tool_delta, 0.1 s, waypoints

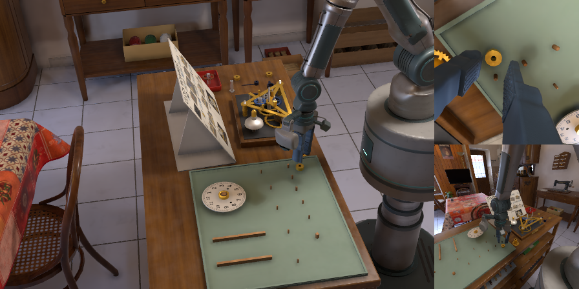R 199 1173 1439, -6 99 -8, -58 -10 -81, 31. Base. Camera 1242, -3 61 79, 100 5 0

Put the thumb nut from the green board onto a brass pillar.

R498497533500500499499 B500501500
